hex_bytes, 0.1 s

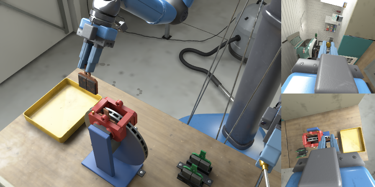R -152 581 628, -34 79 -51, -83 0 56, 17. L 232 500 283, -60 0 -80, 0 100 0, 14. Base. Camera 1727, 0 74 67, 100 0 0

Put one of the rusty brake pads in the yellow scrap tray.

7838F787F80085F7FBFFD800800800800800800FF6800800800
